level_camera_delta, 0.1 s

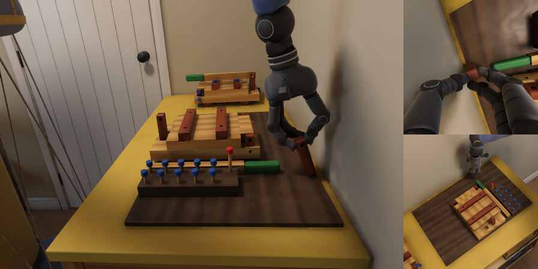R 216 279 579, 27 96 -2, -86 25 44, 3, tips 0 -13 174, 15 22 179, -15 3 172. Base. Camera 394, -3 40 92, 100 8 0

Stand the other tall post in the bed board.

R500479501500500500497t500511496i500476491m500501501 B500500500
